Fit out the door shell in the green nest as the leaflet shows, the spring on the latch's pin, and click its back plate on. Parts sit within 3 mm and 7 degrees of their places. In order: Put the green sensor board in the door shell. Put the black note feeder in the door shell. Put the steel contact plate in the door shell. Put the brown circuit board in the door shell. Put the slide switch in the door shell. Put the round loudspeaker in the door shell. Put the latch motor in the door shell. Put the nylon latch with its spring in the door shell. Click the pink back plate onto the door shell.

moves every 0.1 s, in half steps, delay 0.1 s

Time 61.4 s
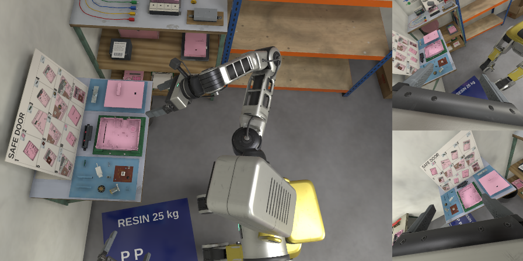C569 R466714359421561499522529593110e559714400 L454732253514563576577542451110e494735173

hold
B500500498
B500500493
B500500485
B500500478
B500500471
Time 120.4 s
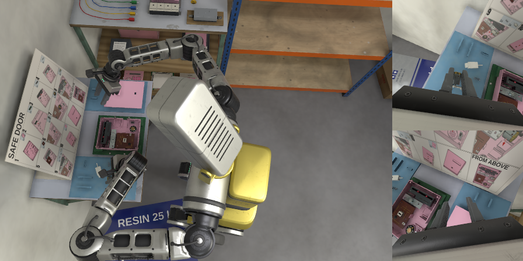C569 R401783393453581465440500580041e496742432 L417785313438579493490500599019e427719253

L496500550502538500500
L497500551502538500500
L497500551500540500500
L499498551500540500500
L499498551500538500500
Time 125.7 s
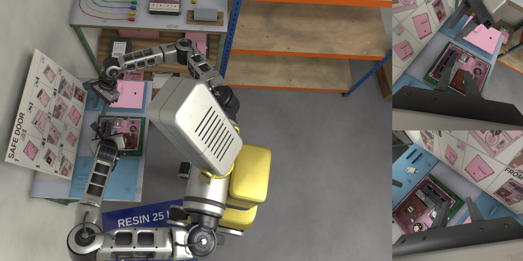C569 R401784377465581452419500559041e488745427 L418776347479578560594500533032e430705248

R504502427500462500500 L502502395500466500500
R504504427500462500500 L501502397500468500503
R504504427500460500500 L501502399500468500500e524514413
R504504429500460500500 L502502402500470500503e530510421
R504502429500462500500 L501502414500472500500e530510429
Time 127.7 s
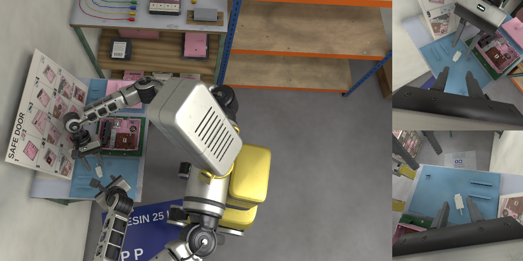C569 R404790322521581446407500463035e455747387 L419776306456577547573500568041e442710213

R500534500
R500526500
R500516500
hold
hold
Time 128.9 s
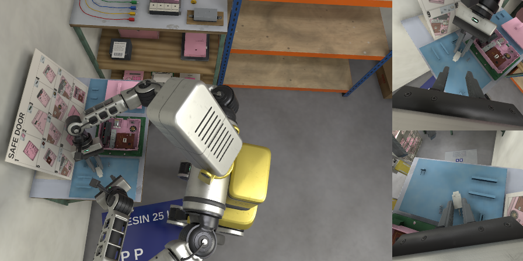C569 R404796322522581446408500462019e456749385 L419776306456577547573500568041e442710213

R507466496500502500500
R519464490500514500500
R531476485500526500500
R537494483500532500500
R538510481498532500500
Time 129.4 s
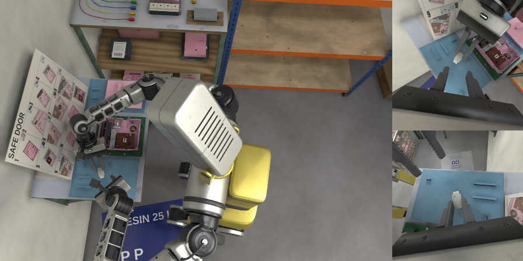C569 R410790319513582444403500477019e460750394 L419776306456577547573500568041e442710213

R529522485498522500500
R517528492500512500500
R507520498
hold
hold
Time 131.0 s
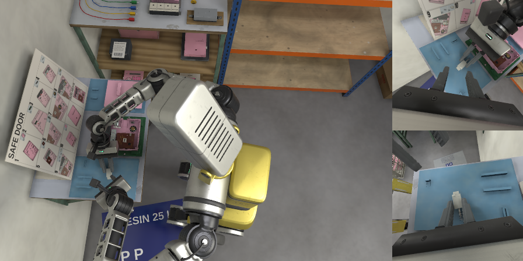C569 R415796321507581441401500489019e465755400 L419776306456577547573500568041e442710213

R499502514
R499502512
hold
hold
hold
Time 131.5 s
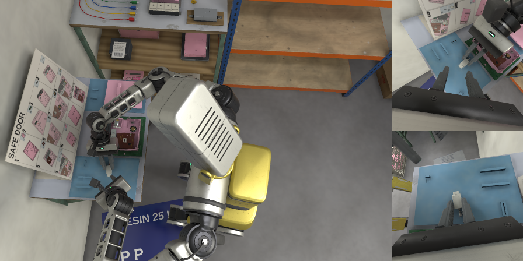C569 R414796324507581441401500489019e466754402 L419776306456577547573500568041e442710213

R499482504502502500500
R500464506502506500500
R499464506500518500500
R499478506498530500500
R496484507498536500500
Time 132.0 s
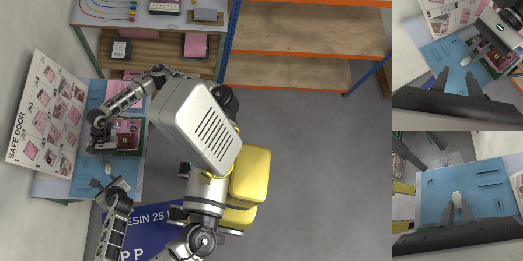C569 R414790325499581442400500502019e467752406 L419776306456577547573500568041e442710213

R496486507500536500500
R498488510500536500500
R499490512500538500500
R499492514500538500500
R498492516500538500500
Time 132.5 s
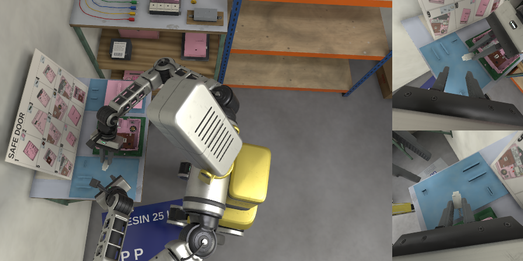C569 R413787328479581445407500536019e472751412 L419776306456577547573500568041e442710213

R500494516500538500500
R500494516500538500500
R499496518500538500500
R499496518500538500500
R499496518500538500500
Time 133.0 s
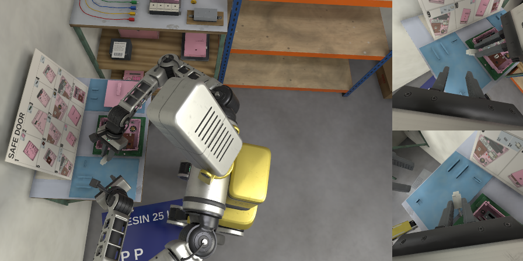C569 R413786333461581456425500566019e476751415 L419776306456577547573500568041e442710213

R501498519500538500500
R501500519500538500500
R501500521500538500500
R501500521500538500500
R503500519500536500500
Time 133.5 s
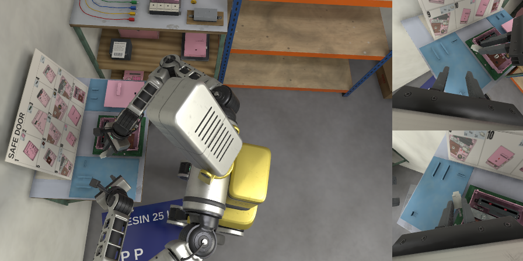C569 R414785338448581472453500588019e477754415 L419776306456577547573500568041e442710213

R503500519500536500500
R503500521500538500500
R503500521500538500500
R503500519500538500500
R503500519500538500500
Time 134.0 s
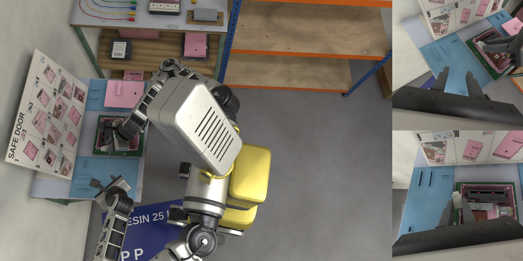C569 R414785343442581489482501598019e476756413 L419776306456577547573500568041e442710213

R505500522502538500500
R505500522502538500500e488502483
R505500520500538500500e483490487
R505500520500538500500e477476492
R507500522500538498500e475468494
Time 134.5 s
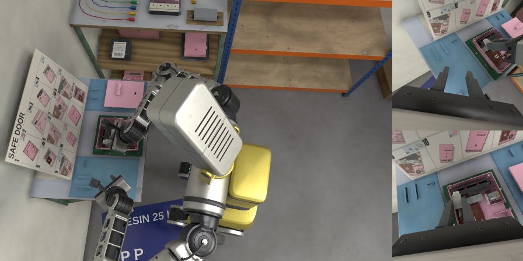C569 R416785349442581512521500598019e472756409 L419776306456577547573500568041e442709213

R507500522500536498500e475464494
R507500520500536500500e475464492
R507500520500538500500e475464492
R507500520500538500500e476464490
R507500520500538500500e478464490
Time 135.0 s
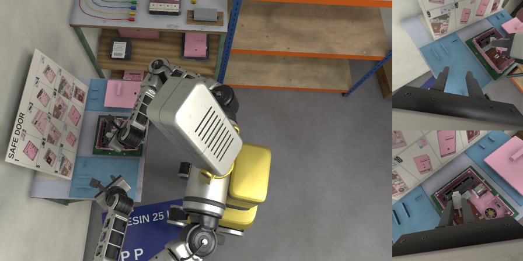C569 R418785355450581531553500585019e466746407 L419776306456577547573500568041e442709213

R507500520500538500500e479464486
R510500519500538498500e480462489
R510500519500538498500e482464489
R510500519500538500500e483466485
R510502519500538500500e486464490
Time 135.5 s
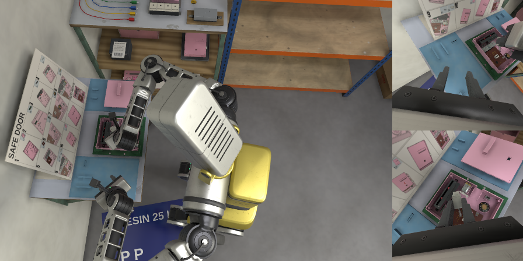C569 R420785360464581547579500561019e460736403 L419776306456577547573500568041e442709213

R510502519500538500500e486464488
R510500517500538500500e488466489
R510500517500536500500e490468489
R510502517500536500500e492464492
R510504517498538500500e492466490
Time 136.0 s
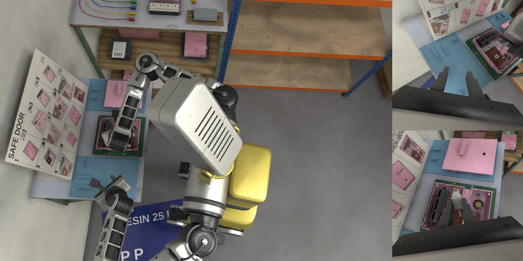C569 R423786365482581556595500531019e457727400 L419776306456577547573500568041e442710213

R509502515498538500500e493464488 Le500498500
R509502515500538500500e493462486
R511506515500536500500e496466491
R510512517500526500500e499476496
R508518518500514500500e503492505
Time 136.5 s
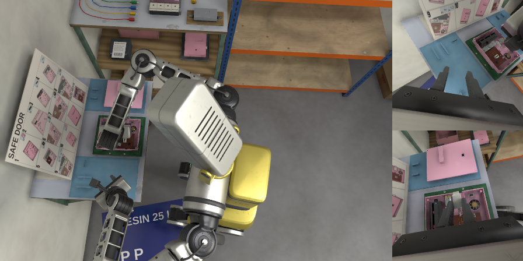C569 R426788369500581559600500499019e456719398 L419776306456577547573500568041e442709213

R503514511500506500500e501502502
hold
hold
R500498500
hold
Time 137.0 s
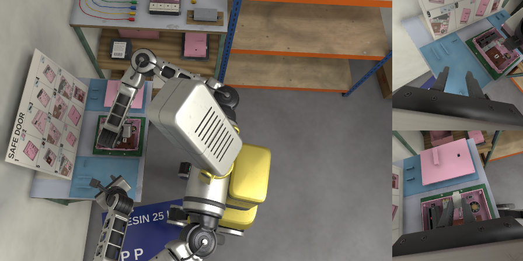C569 R426789371502581559600500496019e456719398 L419776306456577547573500568041e442709213

hold
R502500500
hold
R502506500
R500510500
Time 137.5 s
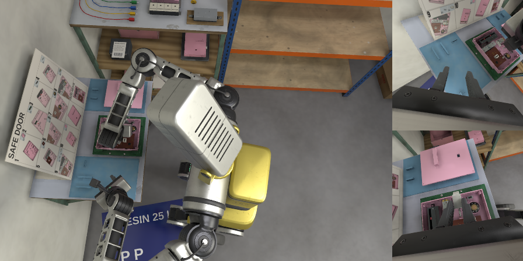C569 R426790371502581559600500496019e456719398 L419776306456577547573500568041e442709213

R500512500
R500512500
R500514500
R500512500
R500508500
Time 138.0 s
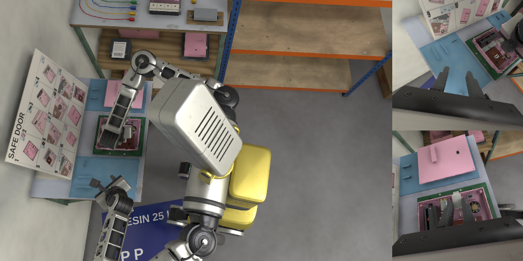C569 R426793371502581559600500496019e456721398 L419776306456577547573500568041e442709213

hold
hold
hold
hold
hold
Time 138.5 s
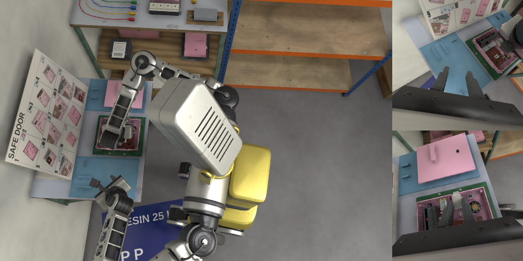C569 R426793371502581559600500496019e456721398 L419776306456577547573500568041e442709213

hold
hold
hold
R500500500500500500510
R500500500500500500503
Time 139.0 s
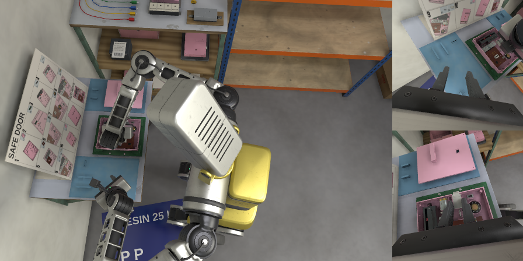C569 R426793371502581559600500496028e456721398 L419776306456577547573500568041e442709213

R500498500
R499486504
R498468510500498500500
R495468513500486500500
R492480515500472500500
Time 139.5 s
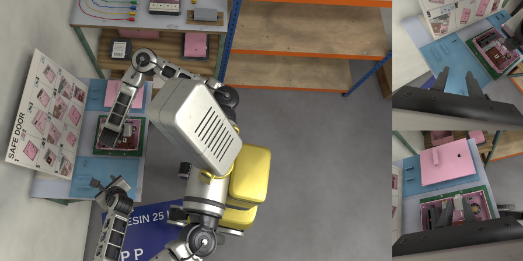C569 R426788372499581559600500500022e457718400 L419776306456577547573500568041e442709213

R492492515502464500500
R490494514502462500500
R490496516500462500500
R490496514500462500503
R490496514500462500500
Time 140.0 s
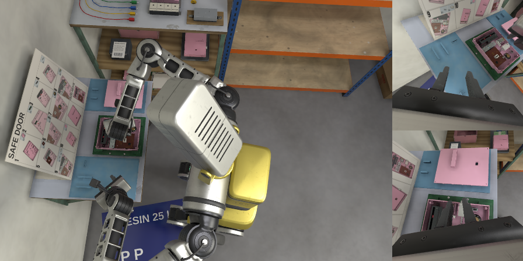C569 R423787376479581555594501534025e462714407 L419776306456577547573500568041e442709213

R490496514500462500500
R492498515500462500500
R493500513502462500500e526486529
R493498513502462500500e528484528
R493498513500462500500
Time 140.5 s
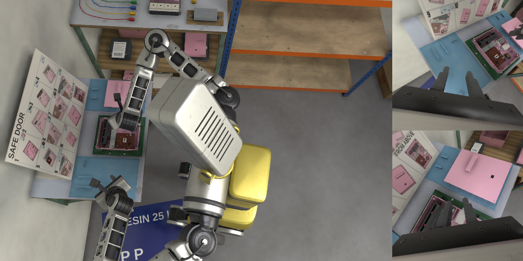C569 R421786380461580545576500565025e469711415 L419776306456577547573500568041e442709213

R493500513500464500500
R491500512500464500500
R493500513500462500500
R493500513500462500500
R493500511500462500500
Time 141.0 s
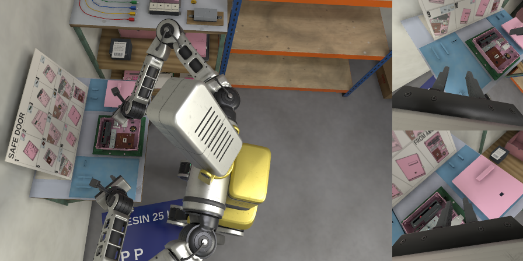C569 R419786383448580529549500587025e480711424 L419776306456577547573500568041e442709213

R495500511500462500503e547516533
R495500511500462500500e553522536
R495500511500464502500e555524535
R495500513500464502500e553518528
R495500511500462500500
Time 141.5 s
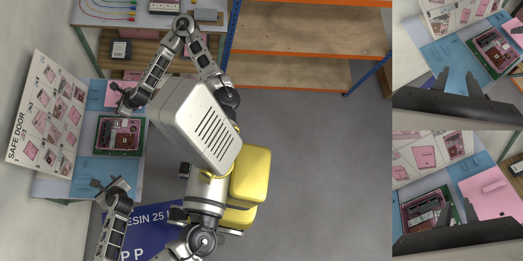C569 R418786386441580510516500599028e493715432 L419776306456577547573500568041e442709213

R495500511500462500500e543514517
R495500511500462500500e543516517
R497500512500462500500e538506514
R498500510502462500500e529500509
R498500510502462500500e527504509
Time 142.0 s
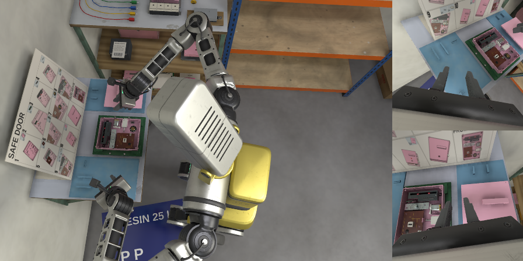C569 R417786389441580489481500598028e503717436 L419776306456577547573500568041e442709213

R499502512500462500503e521512505
R499500512500462500500e517510504
R498500510500460502500
R499500510500460502500
R499500512500462500500
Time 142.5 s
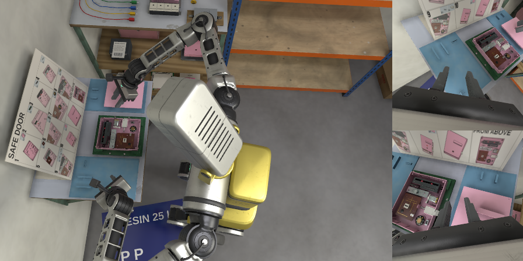C569 R416786392448579469449500586031e507719437 L419776306456577547573500568041e442709213

R501500513500462500500
R499500510500460500500
R501500511500460500500
R501500511500462500500
R501500513500462502500
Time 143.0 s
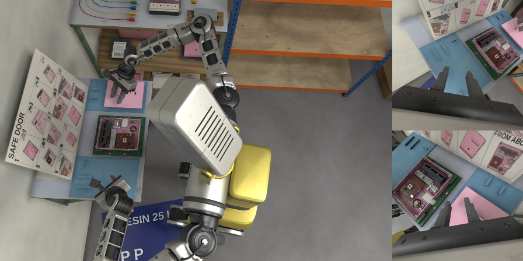C569 R416786396462579452422500563031e505722437 L419776306456577547573500568041e442709213

R501500513500462502500
R501500513500462500500
R501500513500462500503
R503500513500462500500
R502500515500462500500
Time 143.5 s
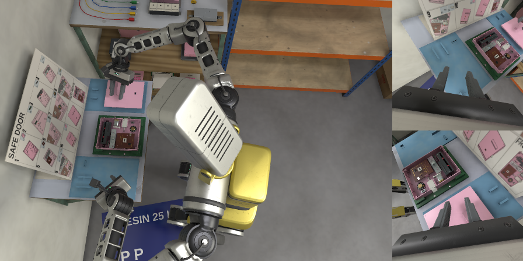C569 R417786399480579442405500532034e497724434 L419776306456577547573500568041e442709213

R502500515500462500500
R502502515502462500500
R499500520502470500500e465498483
R496500526500482500500e473496485
R497500522
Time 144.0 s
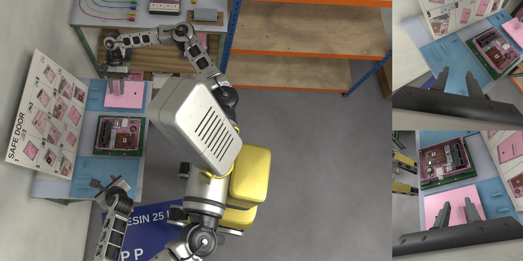C569 R417786404497579438400500504034e488725430 L419776306456577547573500568041e442709213

L500500500
hold
hold
R498516500500500500492
R498530501
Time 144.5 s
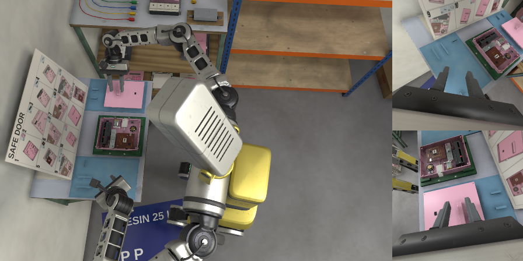C569 R417787405498579438400500503026e487726430 L419776306456577547573500568041e442709213

R498534500
R500526500
R500514500
hold
hold
